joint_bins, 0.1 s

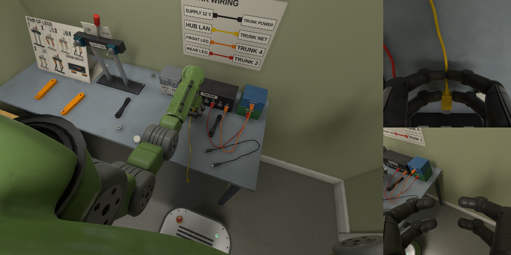R joints 54 -12 96 47 109 -141 93, 480 -427 1112, 68 35 -64, 46 -89 0, 32, tips 18 -24 131, 18 24 131, -18 24 131, -18 -24 131. L joints 1 17 41 42 43 -124 -48, 600 207 790, 0 0 -100, 0 100 0, 0, tips 18 5 131, 18 -9 129, -18 -14 130, -18 14 130. Torso joints 661. Base. Camera 99 23 1494, 50 19 -84, 35 -94 0

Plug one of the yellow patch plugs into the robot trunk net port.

128 128 128 128 128 128 128 63 128 128 128 128 128 128 128 128 128 128 128 128 128 128 128 128 128 128 128 0 128 128 128 128 128 128 128 128 128 128 128 128 128 128 128 128
